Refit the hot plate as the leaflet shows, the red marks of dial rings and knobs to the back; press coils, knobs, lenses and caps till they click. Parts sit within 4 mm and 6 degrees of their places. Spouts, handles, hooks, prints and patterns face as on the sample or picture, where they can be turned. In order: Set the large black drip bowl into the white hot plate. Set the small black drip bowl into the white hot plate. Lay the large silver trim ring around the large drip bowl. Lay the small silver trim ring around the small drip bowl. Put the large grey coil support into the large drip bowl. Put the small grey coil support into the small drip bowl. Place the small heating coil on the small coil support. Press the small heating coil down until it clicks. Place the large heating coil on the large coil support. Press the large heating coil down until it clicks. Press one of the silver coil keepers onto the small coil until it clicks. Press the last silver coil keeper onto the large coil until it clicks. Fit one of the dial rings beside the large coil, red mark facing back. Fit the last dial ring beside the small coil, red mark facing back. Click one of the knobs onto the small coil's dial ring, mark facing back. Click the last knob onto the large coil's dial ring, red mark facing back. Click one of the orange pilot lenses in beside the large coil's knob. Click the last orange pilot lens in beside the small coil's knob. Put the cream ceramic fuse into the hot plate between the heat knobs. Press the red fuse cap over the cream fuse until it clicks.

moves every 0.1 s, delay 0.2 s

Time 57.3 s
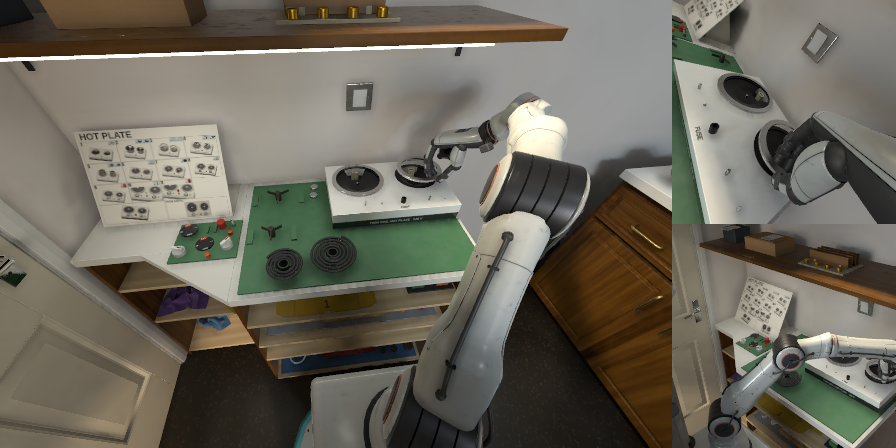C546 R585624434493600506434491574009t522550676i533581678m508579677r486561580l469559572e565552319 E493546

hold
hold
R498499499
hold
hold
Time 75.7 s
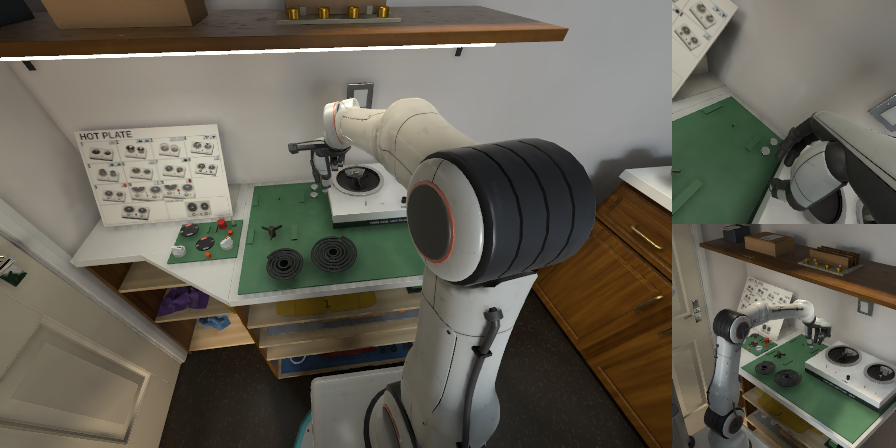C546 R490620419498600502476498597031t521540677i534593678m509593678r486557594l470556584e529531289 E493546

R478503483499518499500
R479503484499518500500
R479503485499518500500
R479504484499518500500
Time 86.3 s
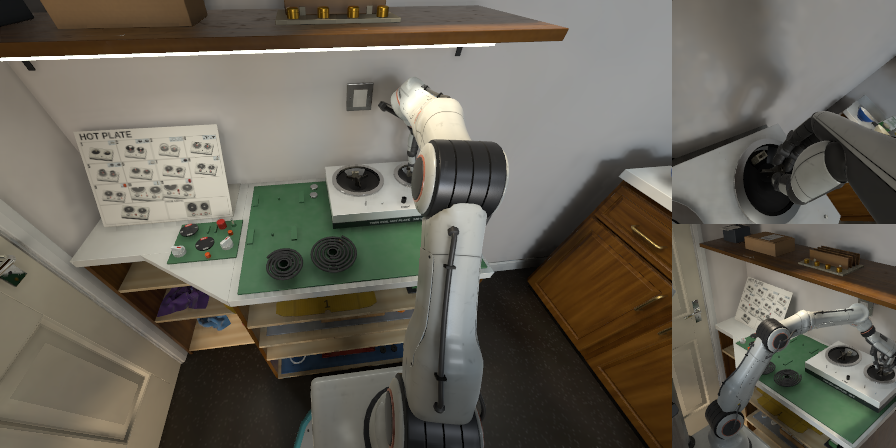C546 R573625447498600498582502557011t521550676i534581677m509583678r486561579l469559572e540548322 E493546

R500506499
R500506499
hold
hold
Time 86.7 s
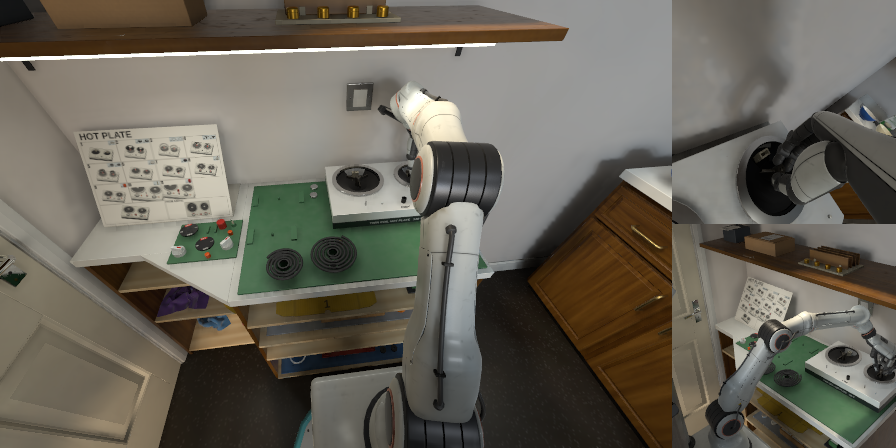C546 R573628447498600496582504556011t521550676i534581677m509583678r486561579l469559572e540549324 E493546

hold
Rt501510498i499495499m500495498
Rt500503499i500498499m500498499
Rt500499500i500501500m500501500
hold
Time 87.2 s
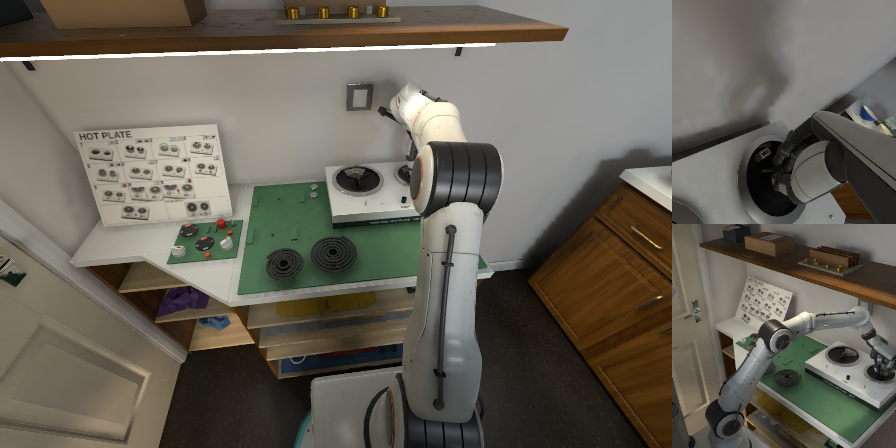C546 R573629447498600496582504556011t521550676i534581677m509583678r486561579l469559572e540549324 E493546

Rt500499500i500502500m500502500
Rt500498500i500502500m500503500
Rt500494500i500507500m500507500r500499502l500499502
Rt500493500i500509500m500508500
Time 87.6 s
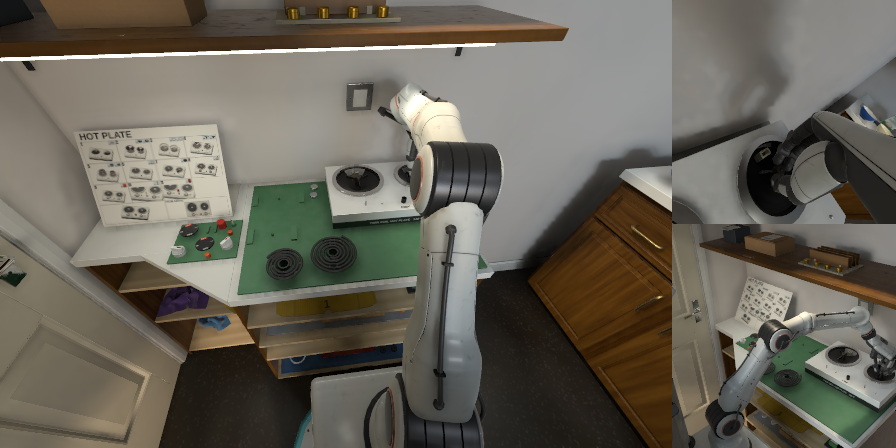C546 R573629447498600496582504556015t521548677i534583678m509584678r486561579l469559572e540549324 E493546

Rr500497508l501497507
Rr500498506l501498504
Rr500496506l502497505
Rr500498505l501498504
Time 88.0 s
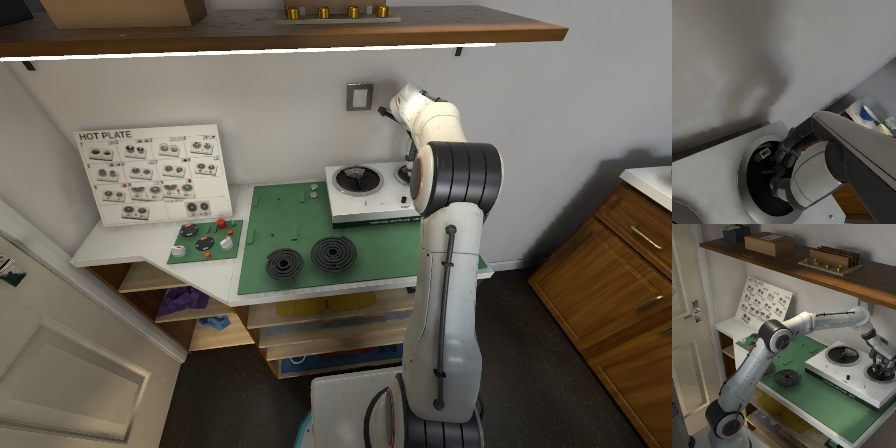C546 R573629447498600496582504556030t521541677i534592678m509593678r486559583l469558575e540549324 E493546

hold
Rr500500503l500500502
R500497499r500501502l500501502
R500491499r500501502
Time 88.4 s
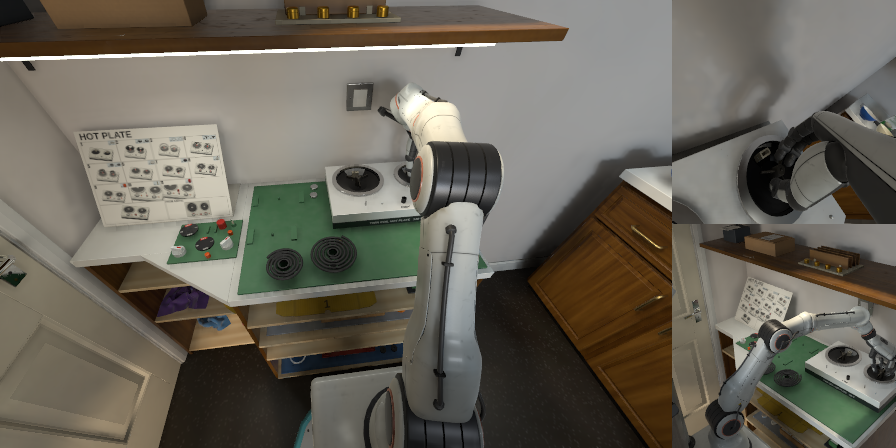C546 R573629447498600496582504556031t521540676i534593678m509593678r486556591l470554582e540549324 E493546

R500483498500499500500r500501502l500501502
R497472496500498500500
R492466492500496500500t501497500i500503500m500503500
R479475482500491500500t501491500i500509500m500509500
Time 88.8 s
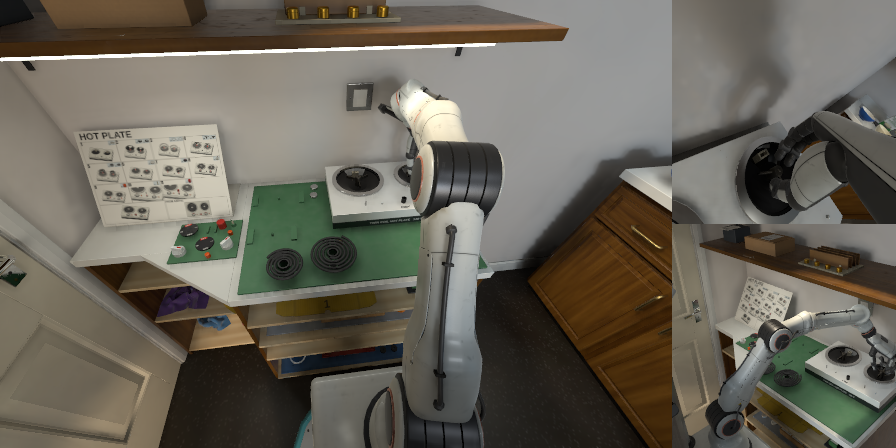C546 R573626447498600496582504557031t521540676i534593678m509593678r486557593l470555584e540549323 E493546

R466488471500486500500t500486500i500514500m500513500
R459496465500484500500t500483500i500516500m500516500
R459499464500483501500t500482500i500517500m500517500
R458501464500482501500t500482500i500517500m500517500
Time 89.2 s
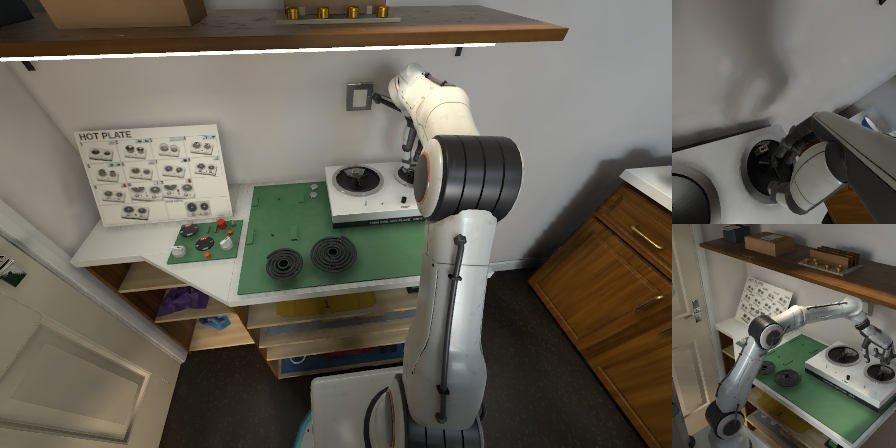C546 R566616442499600496576503565043t521535677i534599678m509599678r486557594l469556584e538541313 E493546

R459501464500482501500t500482500i500517500m500517500
R458500464500482501500t500483500i500517500m500517500
R459500464500483501500t500483500i499514500m500517500
R459501465499483502500t500488500i500511500
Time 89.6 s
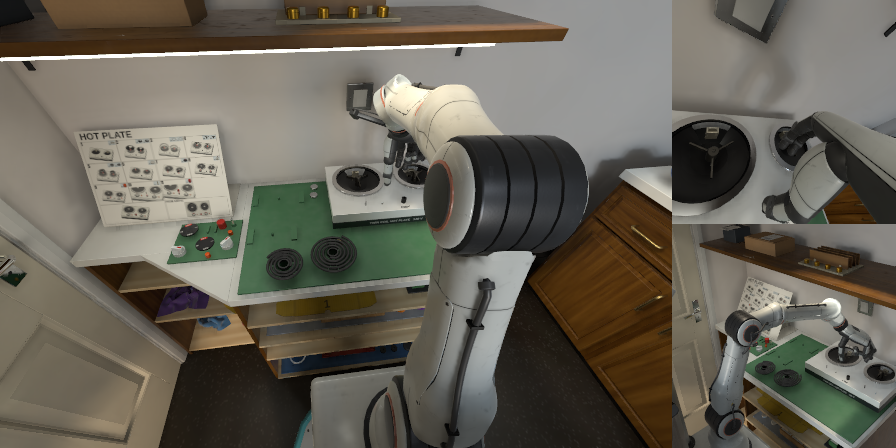C546 R548616427500600497557502582088t521512677i534621678m509621678r486557594l469556584e534532294 E493546

R459501465499482502500i500506500
R459500465499482501500
R459500464499483501500m500501500
R458501464499482502500
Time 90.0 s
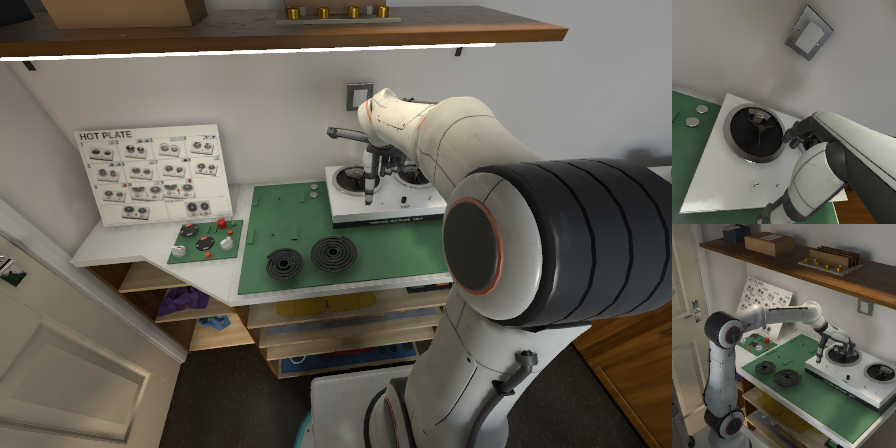C546 R530617412501600497533502594126t521492677i534640678m509640678r486557594l469556584e534528278 E493546

R459501464500482502500
R460500466500483502500
R458500465499482502500
R458500465499482501500
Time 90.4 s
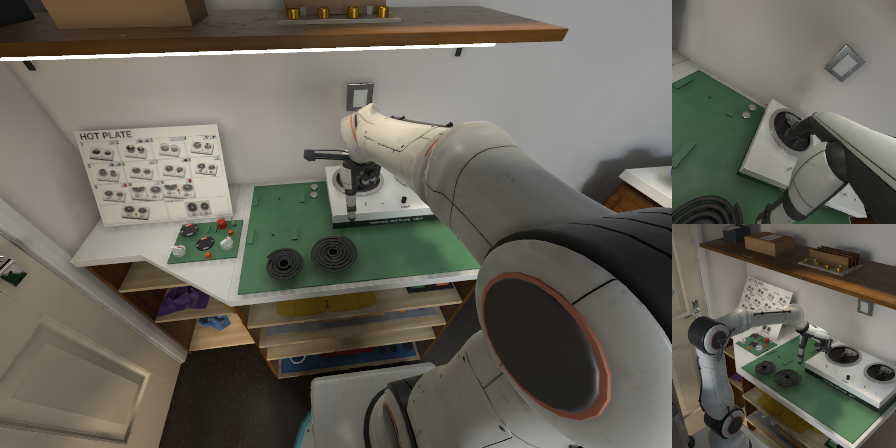C546 R510617395501600499503501600128t521492677i534641678m509641678r486557594l469556584e535528265 E493546

R458501465499482501500
R458501465499483502500
R459501465499483502500
R459500465499482502500
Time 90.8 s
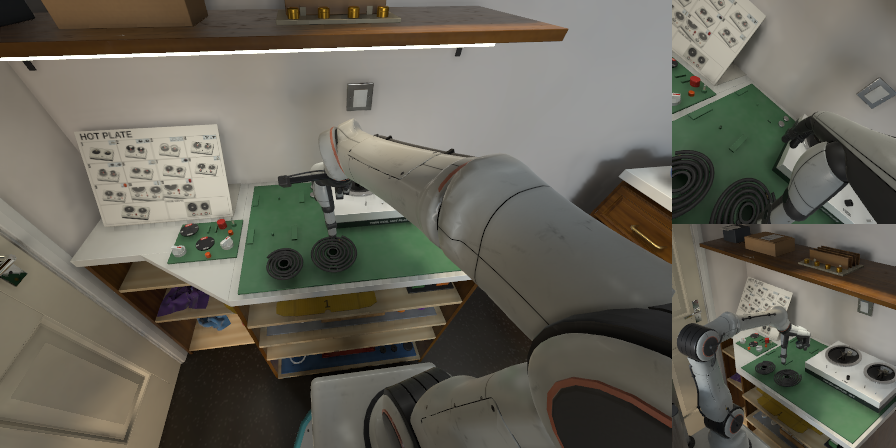C546 R494617382502600499480501598128t521492677i534641678m509641678r486557594l469556584e539528255 E493546

R459503466499482502500
R464511470499485502500
R471521476498488501500
R481528485499492501500
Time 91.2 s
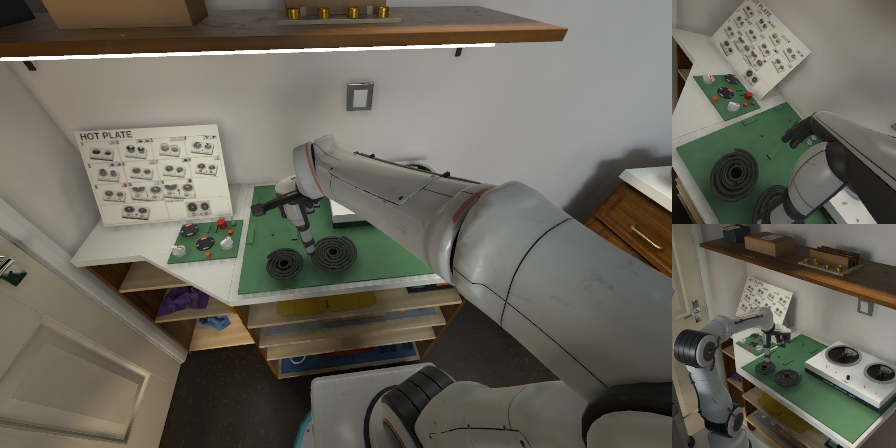C546 R474618365502600500452500588128t521492677i534641678m509641678r486557594l469556584e544529252 E493546

R490531492499496502500
R496526496499498502500
R499517499
R500508500
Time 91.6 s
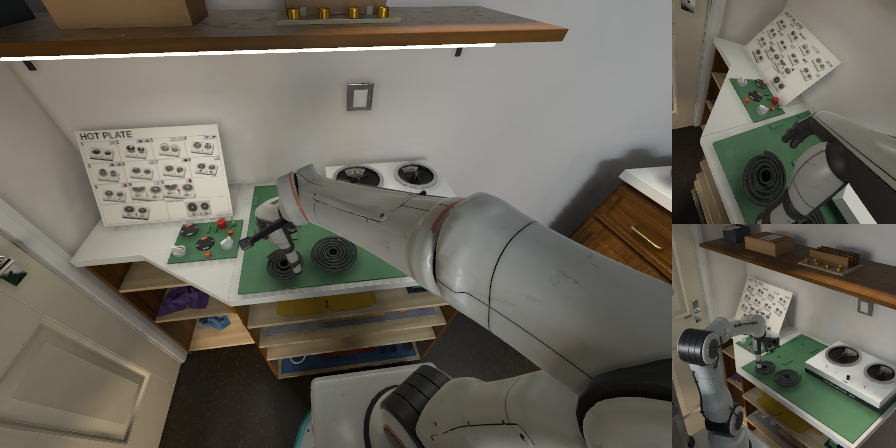C546 R465628358502600500441501581128t521492677i534641678m509641678r486557594l469556584e543529255 E493546

hold
hold
hold
R501500500
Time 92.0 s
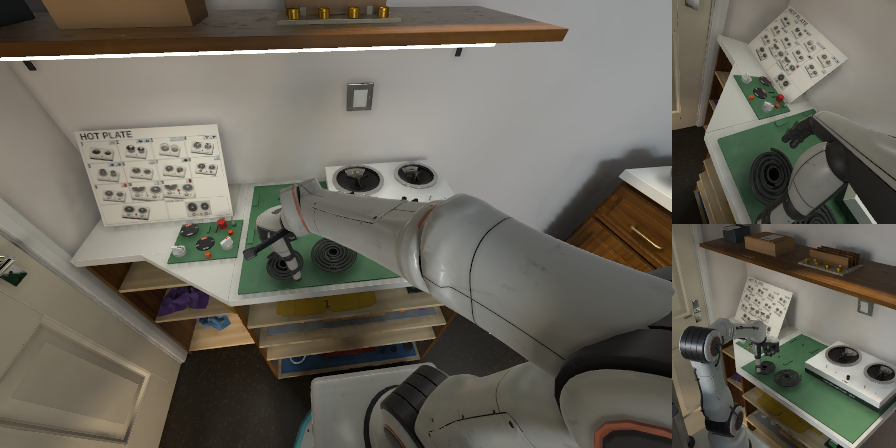C546 R464634357500600499440501580128t521492677i534641678m509641678r486557594l469556584e542528257 E493546

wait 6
R501500501
hold
hold
hold
hold
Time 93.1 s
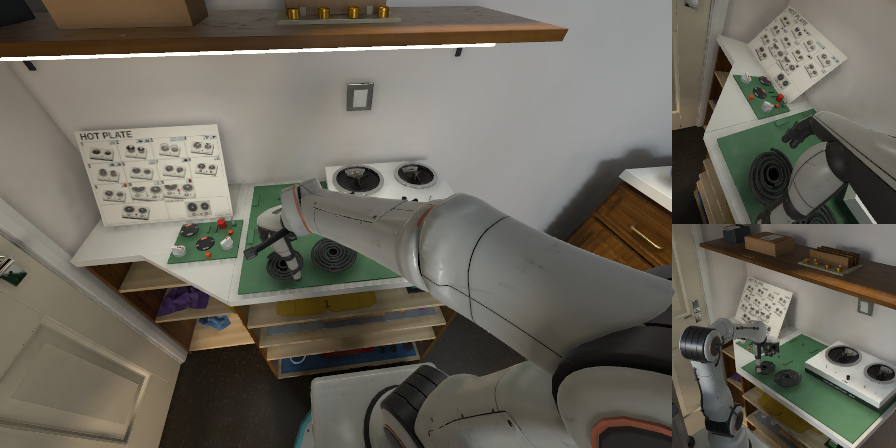C546 R464635357500600499440501580128t521492677i534641678m509641678r486557594l469556584e542528257 E493546

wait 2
R501504500
R501509500
R501512500
R501512500
R501510500
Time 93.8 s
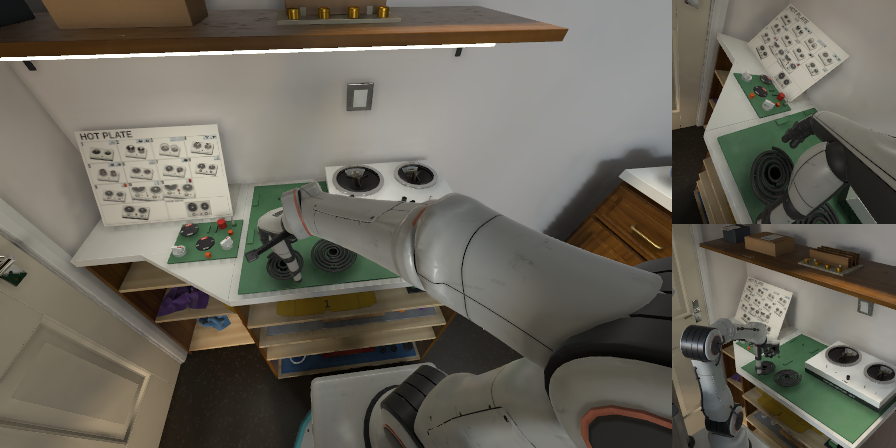C546 R464637358500600499440501580128t521492677i534641678m509641678r486557594l469556584e541528258 E493546

R501509499
R501505499
hold
hold
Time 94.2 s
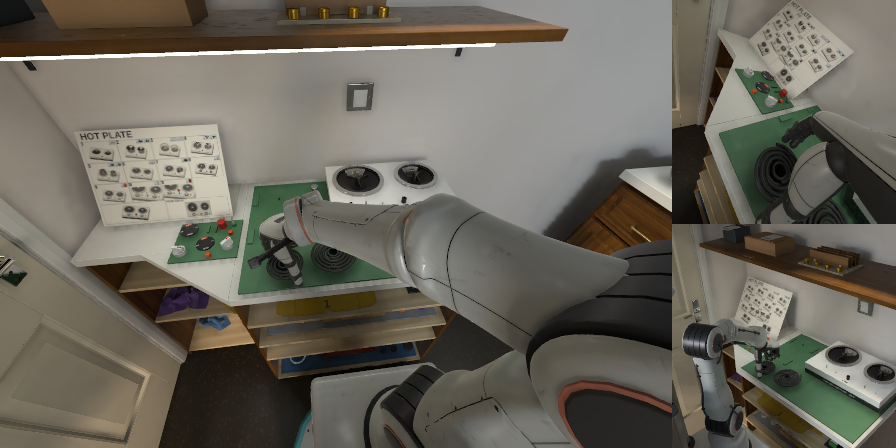C546 R464642357500600499440501580128t521492677i534641678m509641678r486557594l469556584e540528260 E493546

Rt500502500i500497500m500498500
Rt500508500i500491500m500492500
Rt500511500i500488500m500489500
Rt500511500i500488500m500488500
Rt500506500i500501500m500488500
Rt500504501i500499501m500500499
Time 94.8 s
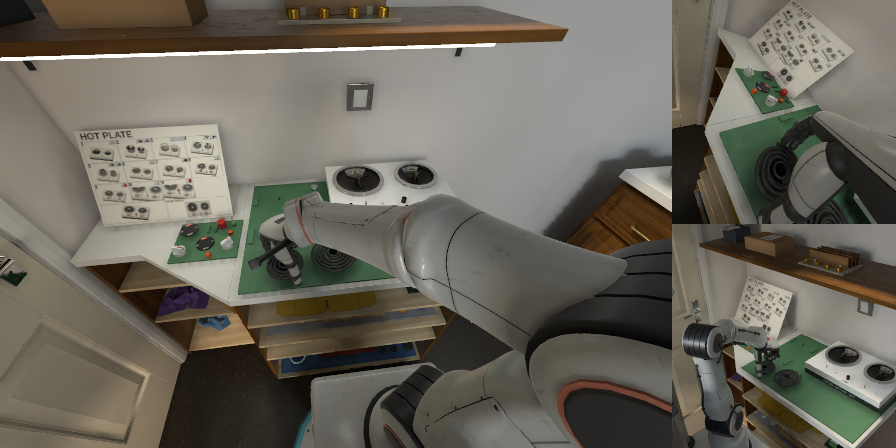C546 R464642357500600499440501580112t521499677i534632678m509634678r486557594l469556584e540528260 E493546

Rt500512502i499495501m500498500r499500497l501500497
Rt500520501i499490500m500494499r500500496l501501496
Rt501520501m500491500r500500496
Ri499490501r500500496l501501496
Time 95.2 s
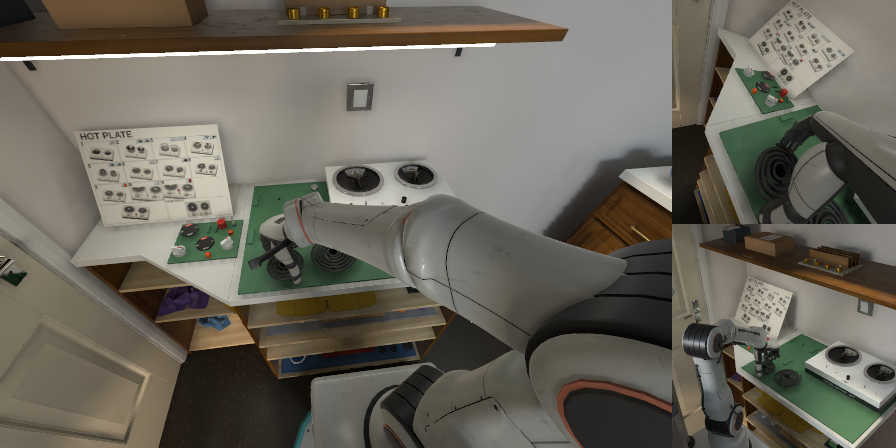C546 R464642357500600499440501580110t521500677i534631678m509631678r486557594l469556584e540528260 E493546

Ri499490501r500500496
Rr500500496l501501497
Rr500501496l500501497
R501498500
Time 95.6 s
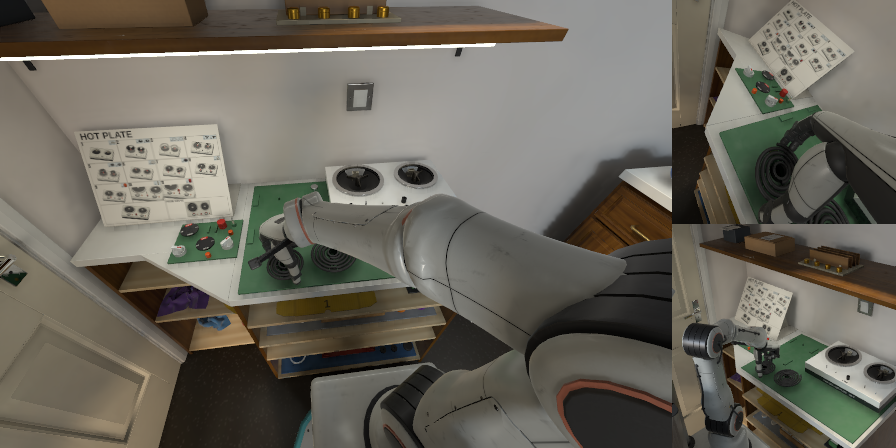C546 R464642357500600499440501580108t521502677i534631678m509631678r486557587l470557579e540528260 E493546

R501492500r499501496l500501497
R501484500
R501473500t500519501r499501497l500501497
R502464501
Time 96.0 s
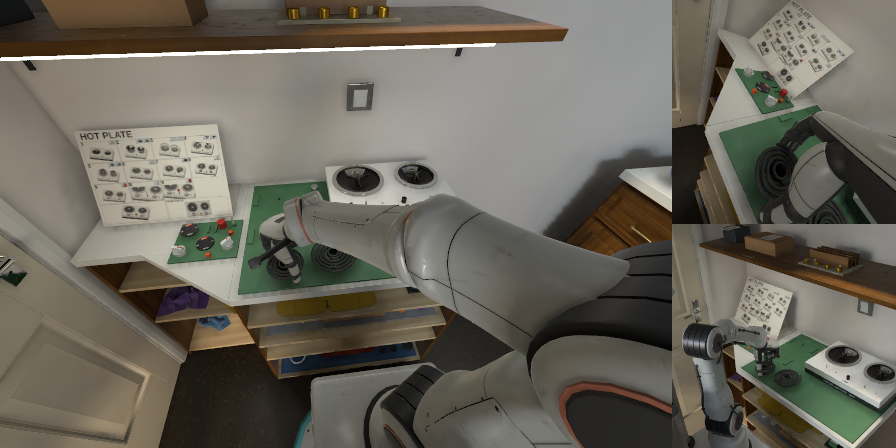C546 R464641357500600499440501580108t521502677i534631678m509631678r486558583l470558575e540528259 E493546

R505458504500501500500r500502498
R510458508500503500500
R518462514500505500500
R525468520500506500500
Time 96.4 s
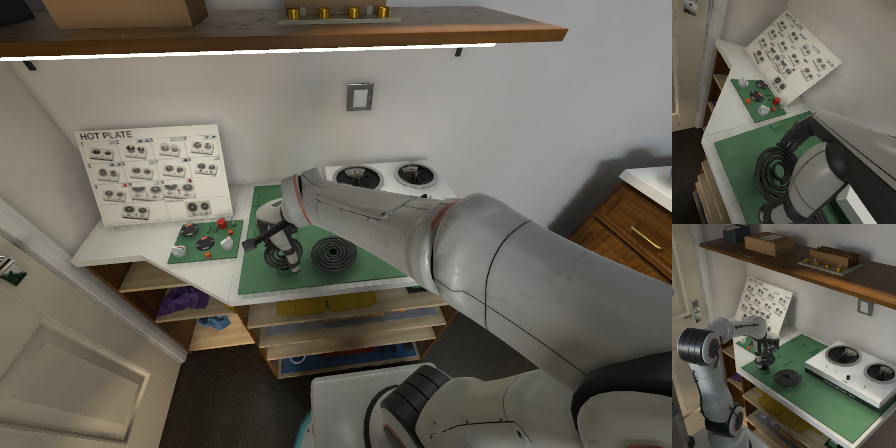C546 R465627358500600500441500581108t521502677i534631678m509631678r486559580l469559573e544529254 E493546

R533478526499508500500
R538487531499510500500
R540495534500511499500
R541499534501512499500
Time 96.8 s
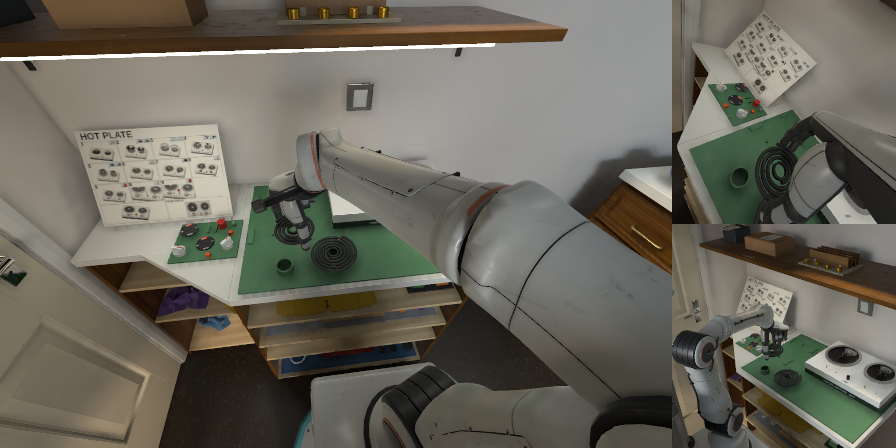C546 R475613366499600499449500586108t521502677i534631678m509631678r486560580l469559572e543529251 E493546

R542501534501512499500
R541501533501511499500
R542501534500511498500
R542501534500512498500
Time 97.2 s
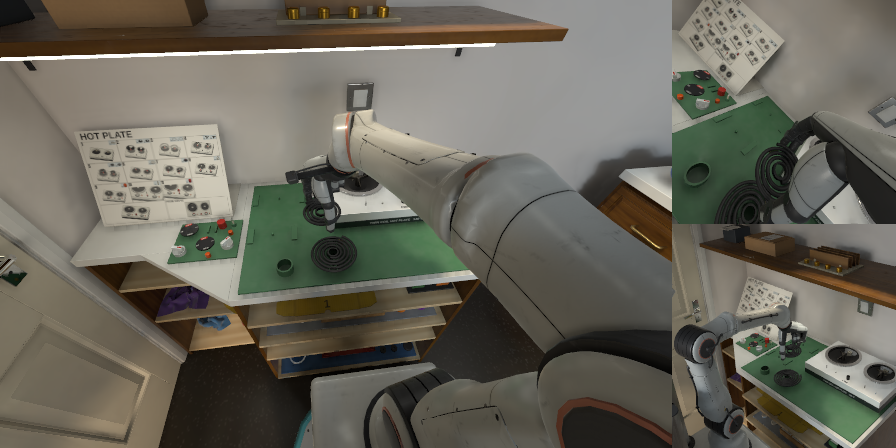C546 R492612381498600499464500593108t521502677i534631678m509631678r486560580l469559572e538528255 E493546

R541501533501512499500
R541501533501511499500
R542501534501511499500
R541501534501512499500
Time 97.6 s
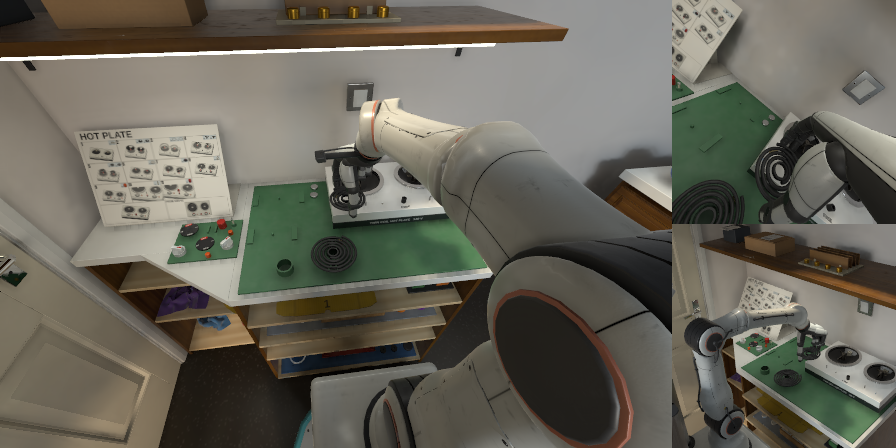C546 R508613393499600498478502598108t521502677i534631678m509631678r486560580l469559572e535528264 E493546

R541501533501512499500
R541501533501511498500
R541501533501511498500
R541501534502512499500
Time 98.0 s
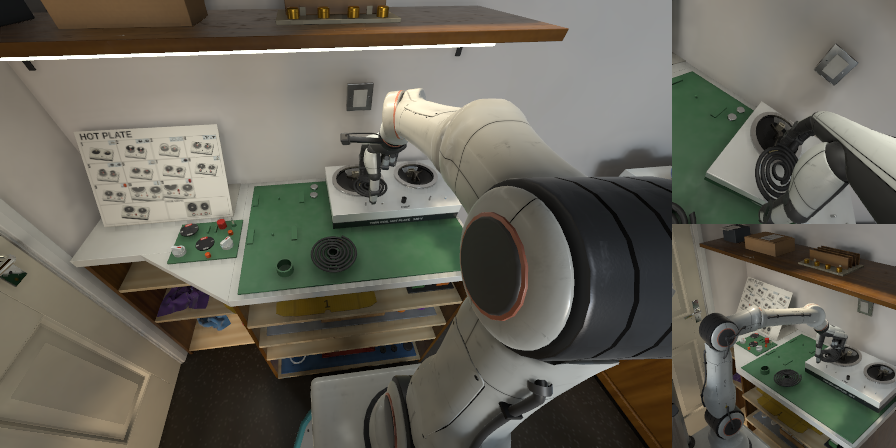C546 R528613410498600498497502600108t521502677i534631678m509631678r486560580l469559572e535528276 E493546

R541500533502511499500
R541500533501511499500
R541500534501512499500
R540501534501512499500
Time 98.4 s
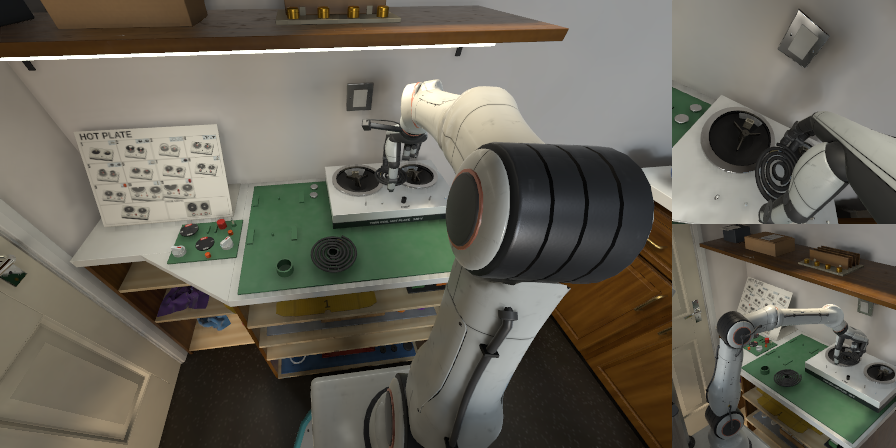C546 R545614424499600498514502599108t521502677i534631678m509631678r486560580l469559572e537531290 E493546

R540501532501511499500
R538502531501510498500
R531507526502509498500
R521514518502506499500
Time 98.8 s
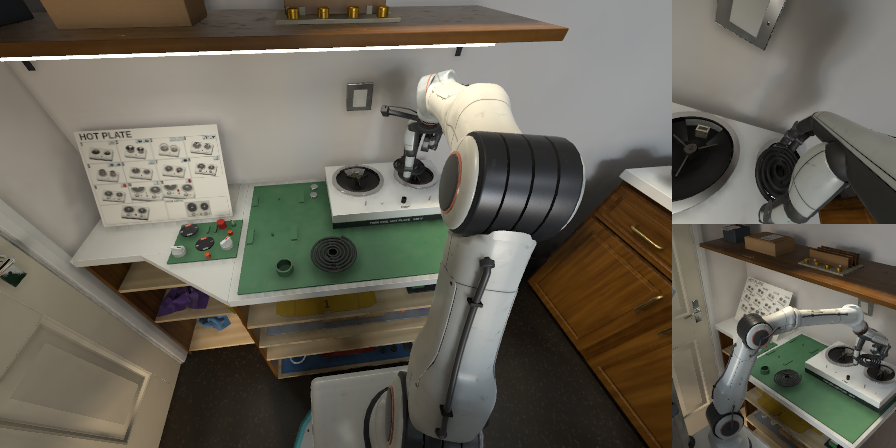C546 R563615438498600498530503595108t521502677i534631678m509631678r486560580l469559572e542537305 E493546

R512516509501503499500
R504513503501501499500
R499507500
hold
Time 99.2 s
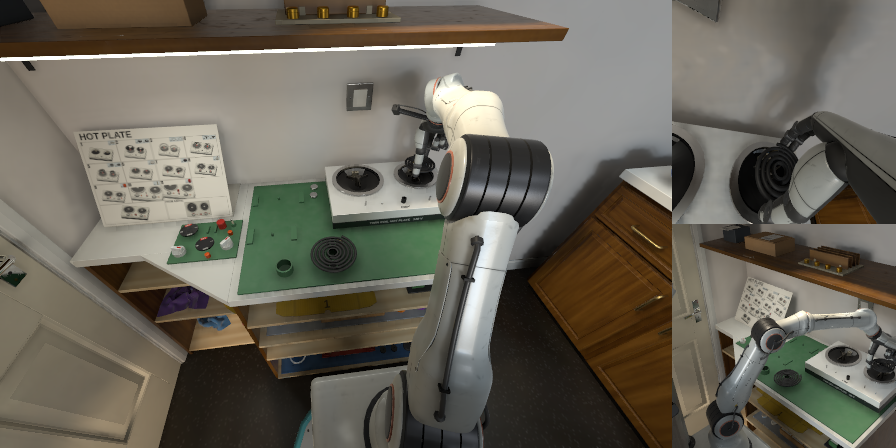C546 R573619446499600498539502592108t521502677i534631678m509631678r486560580l469559572e545543314 E493546

hold
hold
hold
hold
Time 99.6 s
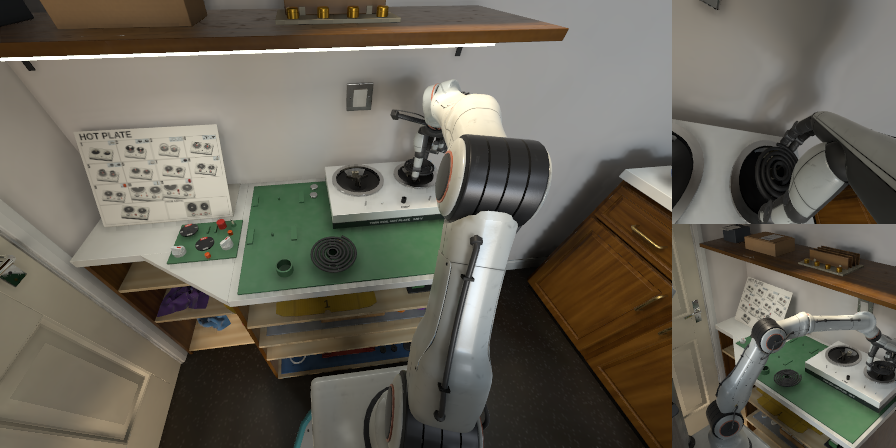C546 R573622447499600499540501592108t521502677i534631678m509631678r486560580l469559572e545543314 E493546

R499498499
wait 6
R500501499500501500500
R499504499499502500500
R499506499
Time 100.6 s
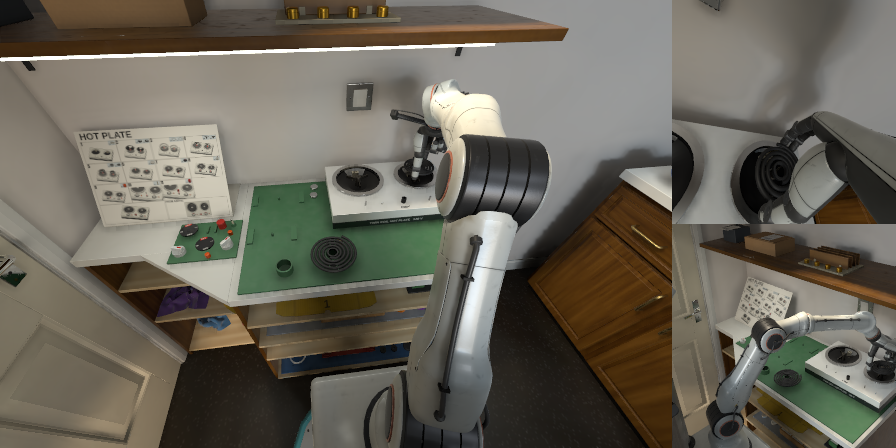C546 R573622447499600499540501592108t521502677i534631678m509631678r486560580l469559572e545542314 E493546

R499506499
R500506499
R500505499
R500503499
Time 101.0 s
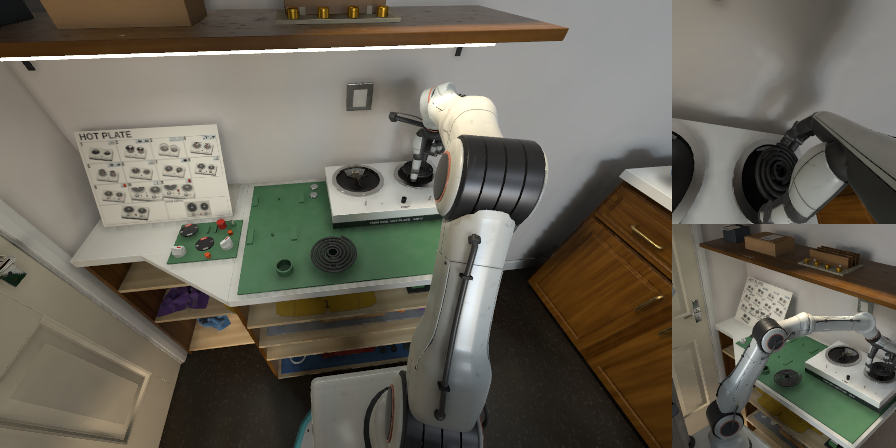C546 R573625447499600498541502591108t521502677i534631678m509631678r486560580l469559572e545543315 E493546

hold
hold
hold
Rt500509501i500495501m500495500
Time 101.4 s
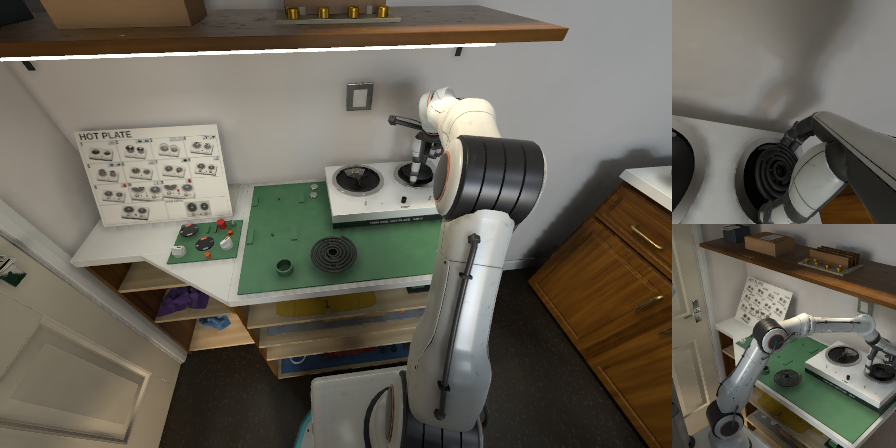C546 R573626447499600498541502591108t521502677i534631678m509631678r486560580l469559572e545543316 E493546

Rt500501500i500499500m500499500
Rt500499500i500501500m500501500
Rt500499500i500502500m500502500
Rt500499500i500503500m500503500
Rt500498500i500503500m500503500
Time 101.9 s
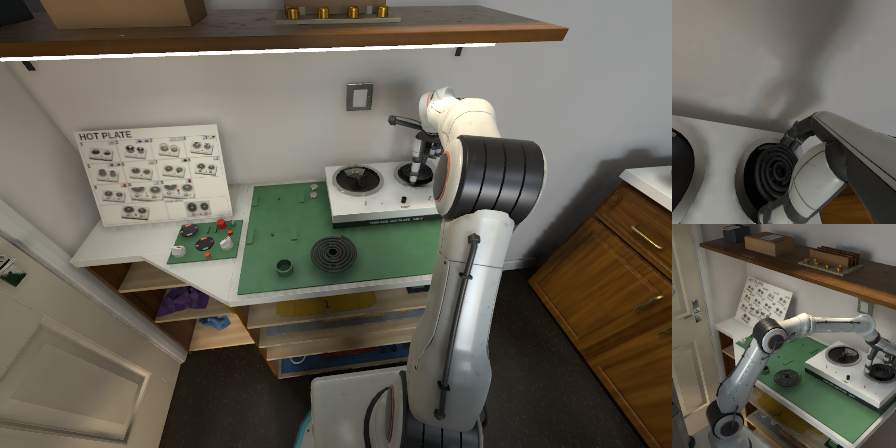C546 R573626447499600498541502591111t521500677i534632678m509632678r486560580l469559572e545543315 E493546

Rt500495500i500506500m500506500r500500505l501498505
Rr500498505l500498504
Rt500497500r500498510l501497508
Ri499501500
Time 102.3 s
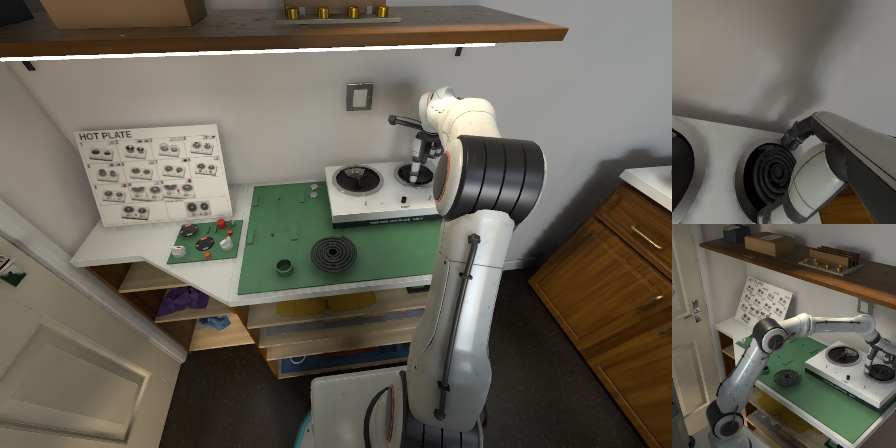C546 R573626447499600498541502591120t521496677i534638678m509637678r486559583l469558575e545543315 E493546

Rt500499500r500499506l500500504
Rr500500503l500500502
Rr500500503l500500503
R500498499
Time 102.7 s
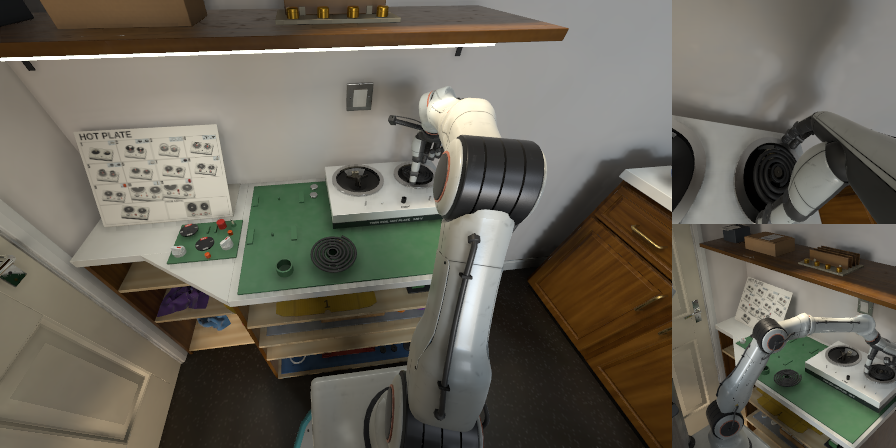C546 R573626447499600498541502591124t521494677i534640678m509639678r486557591l469556581e545543316 E493546

R500496499l501500502
R500493499
R500492499
R501493498501500500500
R501495498
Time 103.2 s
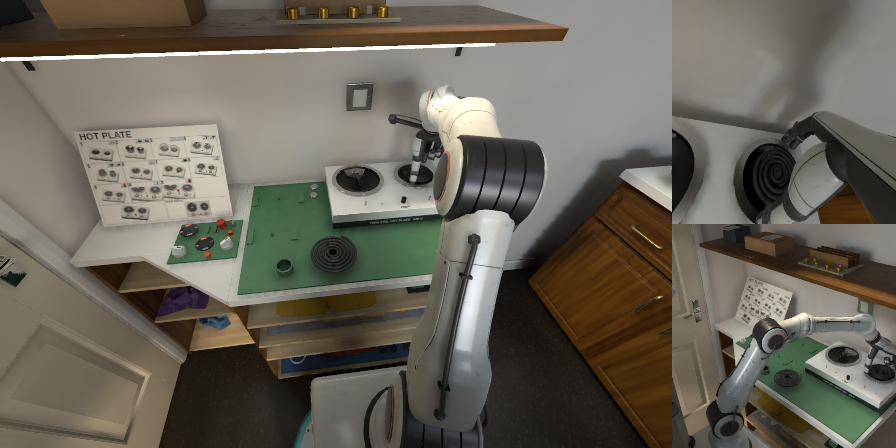C546 R573626447499600498541502591125t521493677i533640678m509639678r486557594l470556584e545543315 E493546

R500497498501500500500
hold
hold
Rt500504500i500495500m500495500
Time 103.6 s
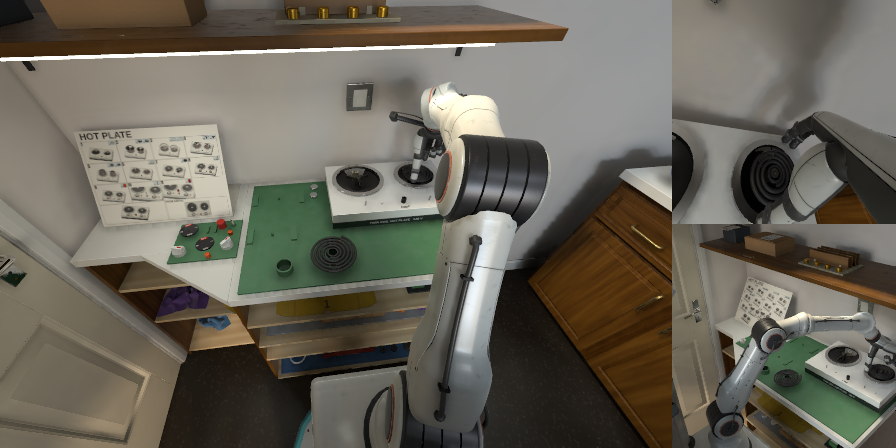C546 R573623447499600499541501591125t521493677i533640678m509639678r486557594l470556584e545542314 E493546

Rt500510500i500490500m500489500
Rt500510500i500489500m500488500
Rt500509500i500489500m500488500
Rt500509500i500489500m500488500
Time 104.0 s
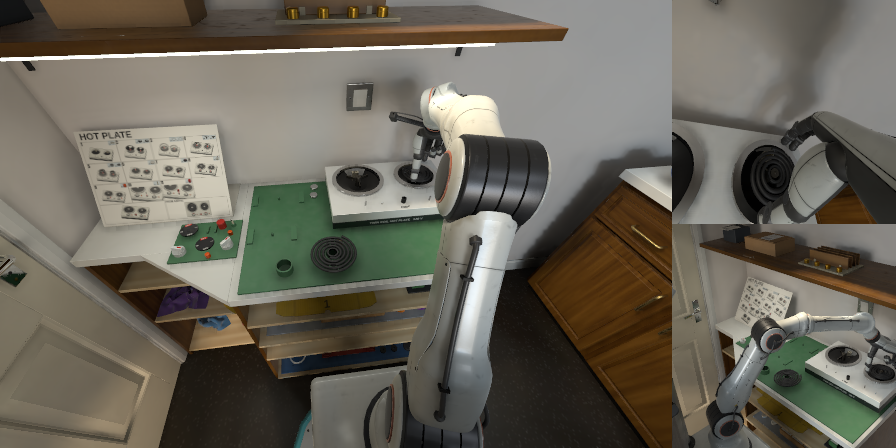C546 R573623447499600500541501591110t521501677i533632678m509631678r486557594l470556584e545542314 E493546

Rt500509500i500490500m500495500
Rt500509500i500496500m500495500
Rt500502500i500497500
Rt500502500
